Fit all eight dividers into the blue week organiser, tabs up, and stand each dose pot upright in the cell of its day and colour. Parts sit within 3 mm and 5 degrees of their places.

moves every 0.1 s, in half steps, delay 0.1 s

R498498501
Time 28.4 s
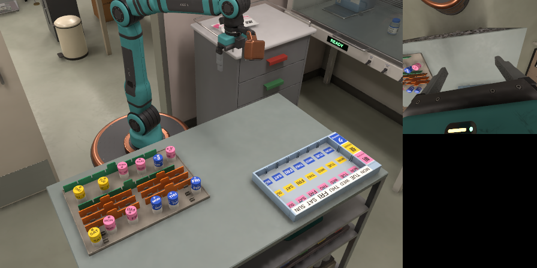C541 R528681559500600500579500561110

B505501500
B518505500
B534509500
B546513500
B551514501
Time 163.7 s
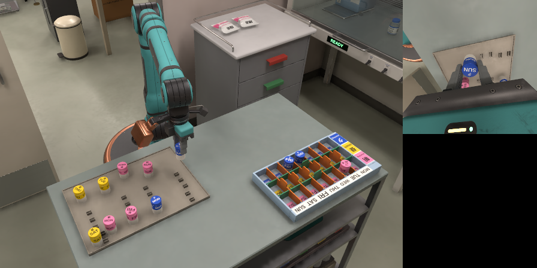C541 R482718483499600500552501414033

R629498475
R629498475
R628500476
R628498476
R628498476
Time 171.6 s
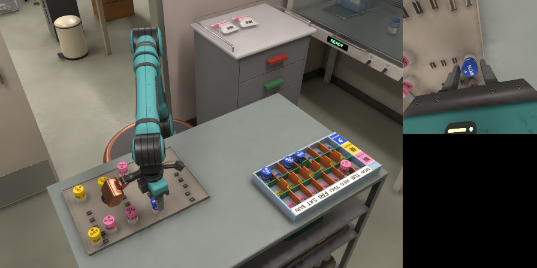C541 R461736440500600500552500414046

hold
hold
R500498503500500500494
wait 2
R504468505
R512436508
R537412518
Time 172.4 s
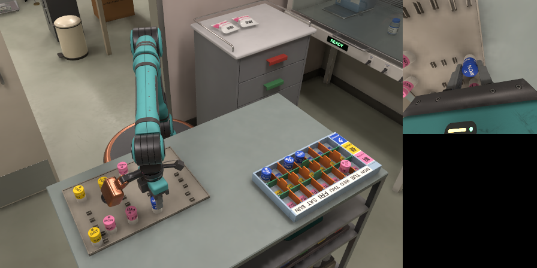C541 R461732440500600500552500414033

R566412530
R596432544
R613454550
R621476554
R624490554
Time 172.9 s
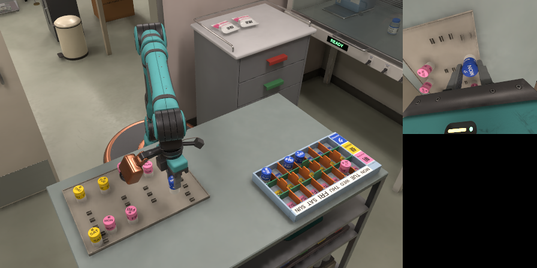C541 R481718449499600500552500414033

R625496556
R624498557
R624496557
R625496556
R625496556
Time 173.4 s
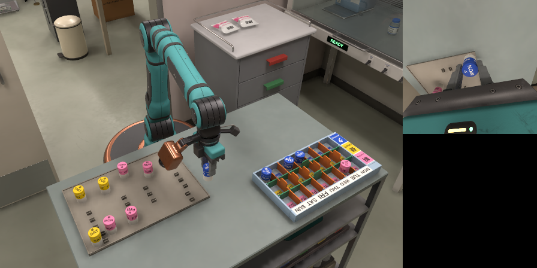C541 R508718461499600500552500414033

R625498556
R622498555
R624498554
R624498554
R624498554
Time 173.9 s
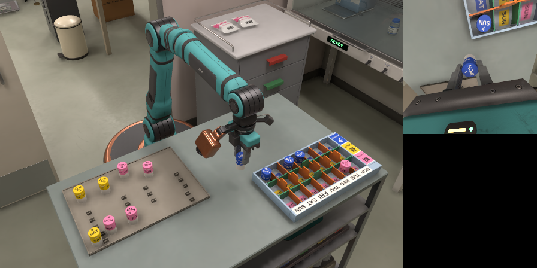C541 R535718473499600500552500414033

R622498555
R622498555
R622498555
R624496554
R622496555
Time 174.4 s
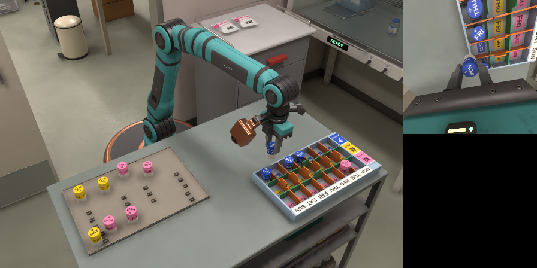C541 R560718483499600500552500414033

R621498554
R621498554
R621498554
R623498553
R621498554
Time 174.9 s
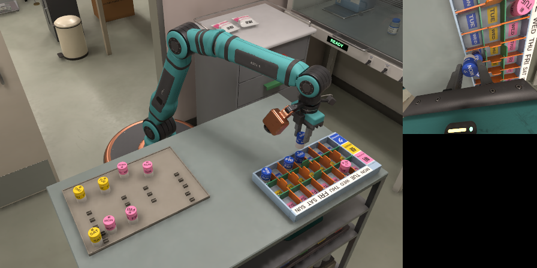C541 R587718495499600500552500414033

R621498554
R617502552
R600506545
R576512535
R541508520
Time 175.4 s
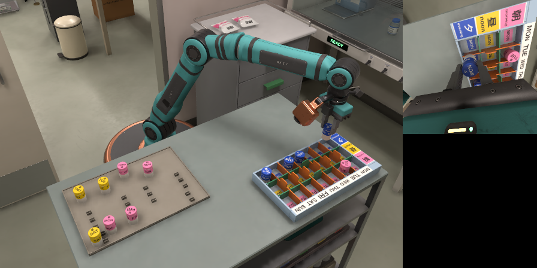C541 R614719507499600500552500414033

hold
hold
hold
hold
hold
hold
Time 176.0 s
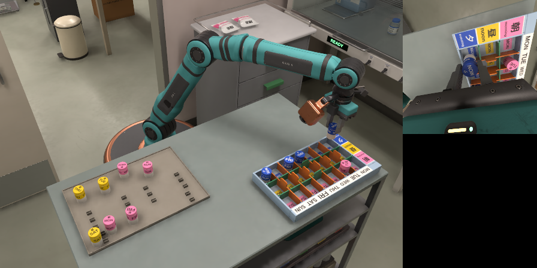C541 R616720508500600500552500414033

R496496498
hold
hold
R494498500
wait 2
R497496500
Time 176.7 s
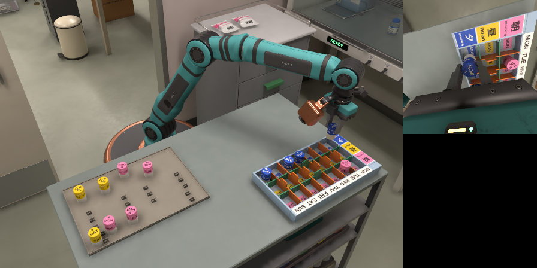C541 R616720508500600500552500414033

R498510501
R500538500
R498564501
R498572501
R497562500
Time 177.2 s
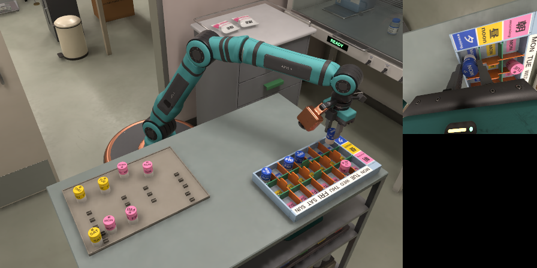C541 R616728508500600500552501414033

R497542500
R497524500
hold
hold
hold
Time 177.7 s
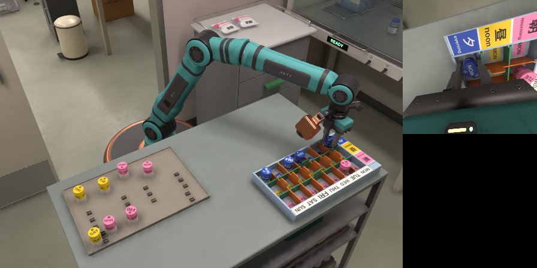C541 R616736508500600500552500414033

R497498500500500500513
hold
hold
R498496501
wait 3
R494468500
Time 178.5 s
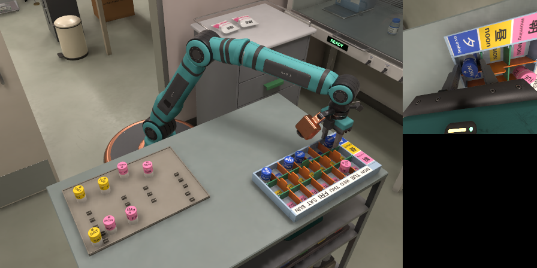C541 R616736508500600500552500414046

R485442498
R448436492
R409454487
R378476482
R368488479
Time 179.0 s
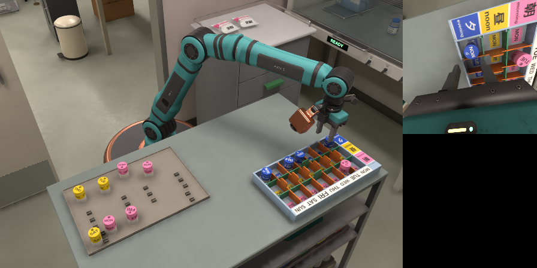C541 R607727506500600500552500414046

R365496479
R367498481
R367496481
R368496479
R367496478
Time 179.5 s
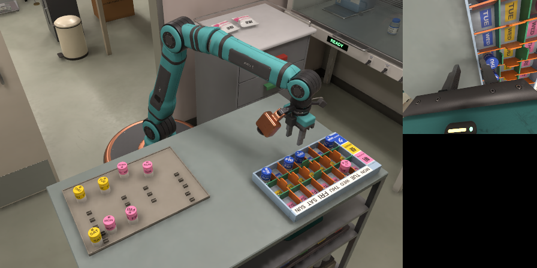C541 R578726501500600500552500414046

R368496479
R367496481
R367498481
R367498481
R368498479
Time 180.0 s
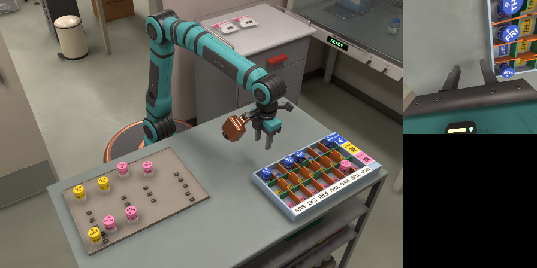C541 R549726496500600500552500414046

R368498479
R368496479
R369498481
R369496481
R369498481
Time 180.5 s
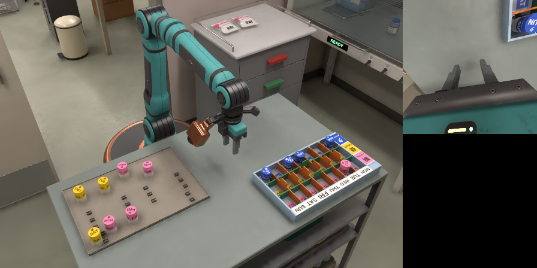C541 R520726492500600501552500414046

R368496479
R368498479
R368496479
R368498479498500501500
R369498481
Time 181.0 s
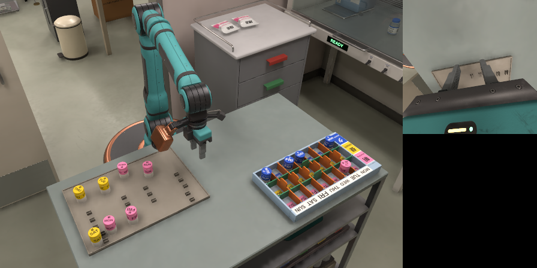C541 R491726487501600501552500414046

R369498481
R369496481
R370496478
R374498480
R395508483
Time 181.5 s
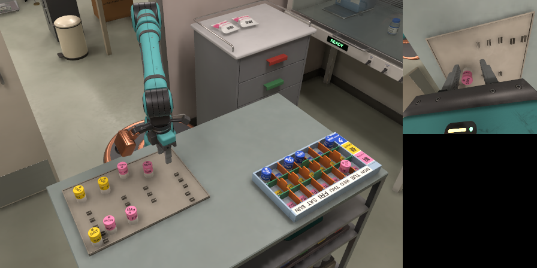C541 R460726481501600500552500415046

R421516489
R458514494
hold
hold
hold
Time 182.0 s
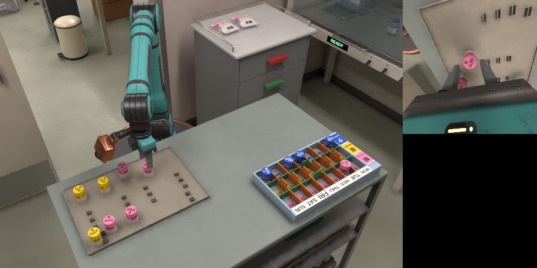C541 R449729480500600500552500414046

hold
hold
hold
R504498505
hold
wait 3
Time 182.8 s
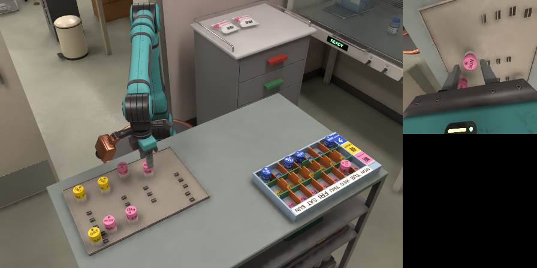C541 R450729480500600500552500414046

R501518502
R501536502
R501542502
R501528502
R500512503
hold
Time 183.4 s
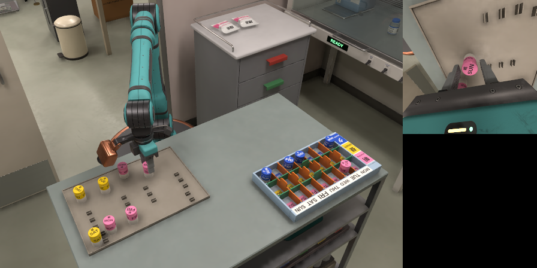C541 R450735480500600500552500414046

R500498503
R500498503500500500482
hold
hold
hold
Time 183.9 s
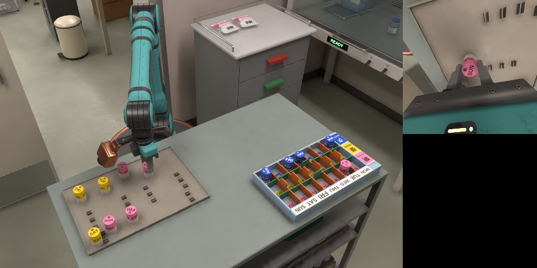C541 R450736480500600500552500414033

hold
R501496502500500500494
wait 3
R504468502
R513436499
R540412491
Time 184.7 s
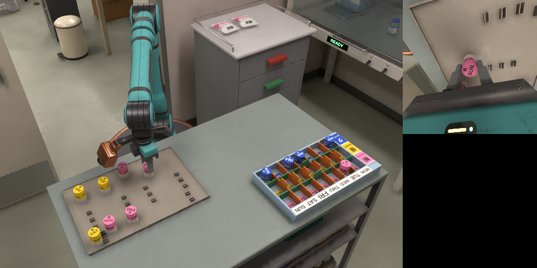C541 R450733479500600500552500414033

R569414482
R600434472
R616456466
R626478462
R629490462
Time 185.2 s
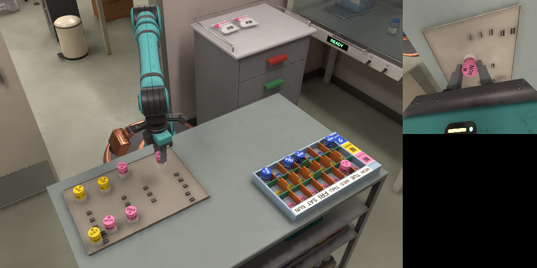C541 R465719475499600500552501414033

R630496461
R632498462499500498500
R632498462
R630498464
R629498462
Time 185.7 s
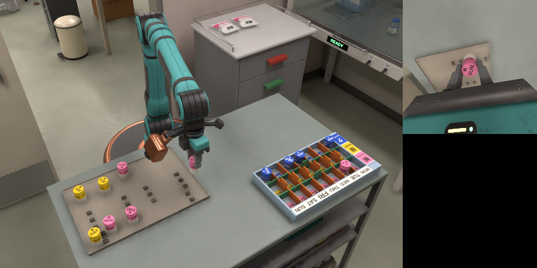C541 R494718466499600500552500414033

R629498462
R630500461
R630498461
R629498462
R629498462
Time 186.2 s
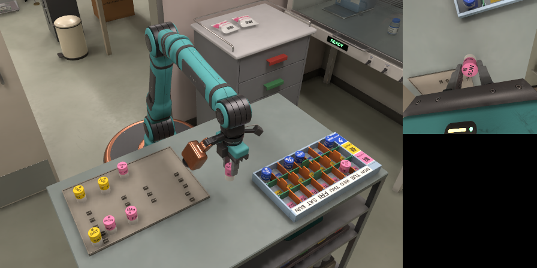C541 R523718457499600500552500414033

R629498462
R627498461
R627500461
R624502463
R606508469
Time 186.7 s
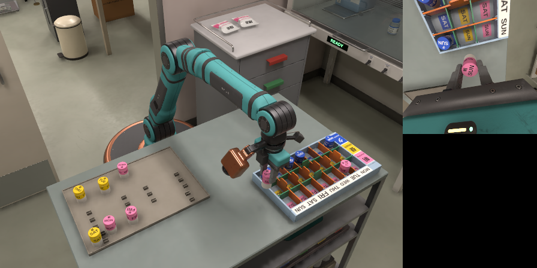C541 R551718448499600500552500414033

R581510477
R545508488
hold
R501498502
hold
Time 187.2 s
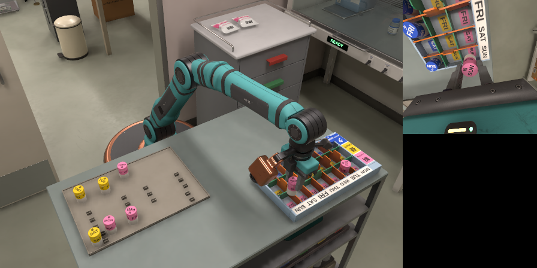C541 R568720443500600500552500414033

hold
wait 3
R497498500
hold
hold
hold
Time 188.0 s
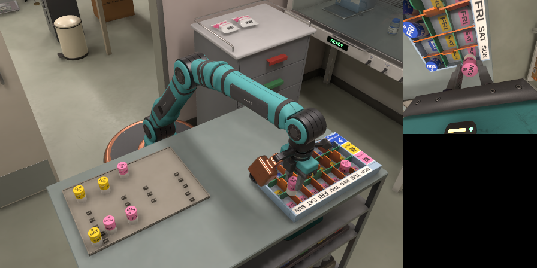C541 R567720443500600500552500415033

R500526503
R500556503
R500576503
R500570503
R497550503
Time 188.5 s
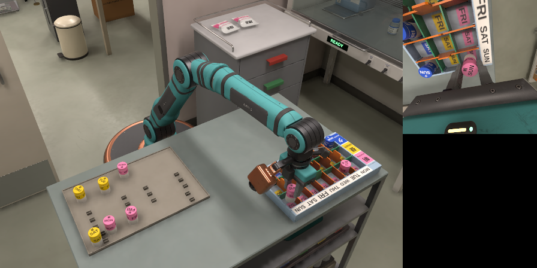C541 R568730443500600500552500415033

R497530503
R498512501
hold
hold
hold
R500498503500500500513
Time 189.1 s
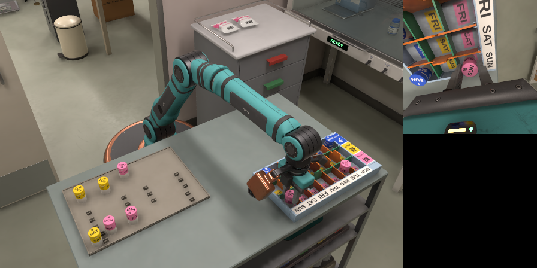C541 R567736443500600500552500414033

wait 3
R498496501
hold
hold
R498470501
R493442501
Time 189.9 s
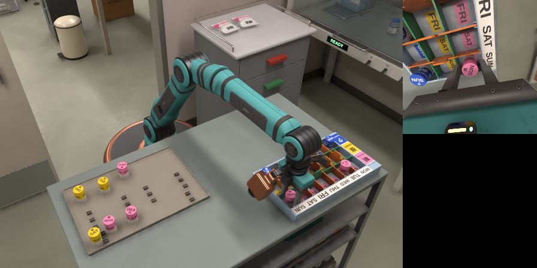C541 R567736443500600500552500414046

R463430497
R428440496
R394464491
R379482492
R372494490
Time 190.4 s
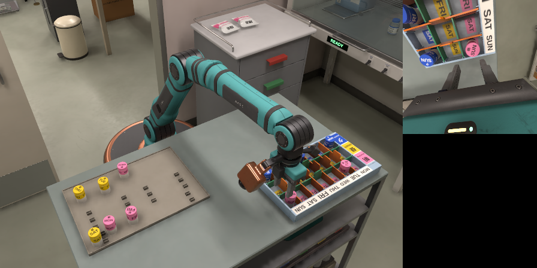C541 R557725442500600500552500415046

R372498490
R373498491
R373498491
R373498491
R372498490
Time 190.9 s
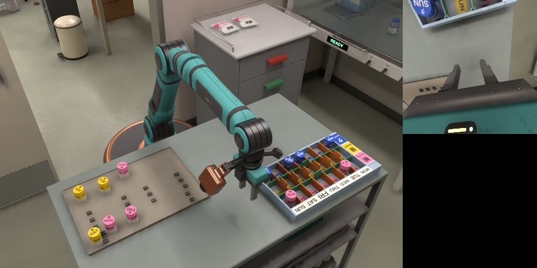C541 R530724440500600500552500415046

R372498490
R375498490
R373498491
R373498491
R373498491
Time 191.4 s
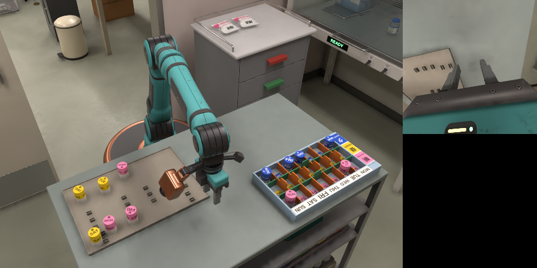C541 R501725437500600500552500415046

R375496490
R373496491
R373498491
R373500491
R375498490
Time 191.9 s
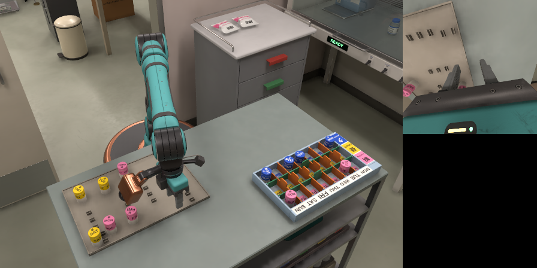C541 R473725434500600500552500415046

R375498490
R379500492
R403512495
R431522497
R465520499
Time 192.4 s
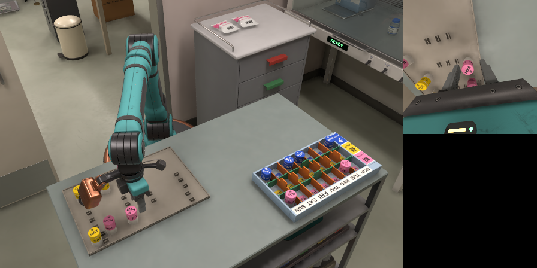C541 R446726431500600500552500414046

hold
hold
hold
hold
hold
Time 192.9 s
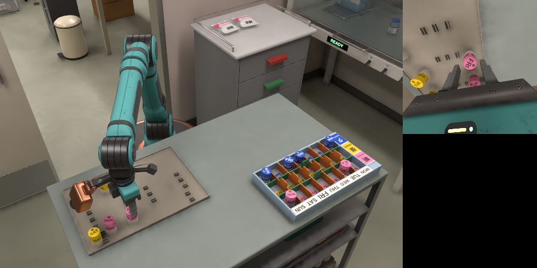C541 R442729431500600500552500414046

hold
R503496503
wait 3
R500518503
R500538503
R500542503
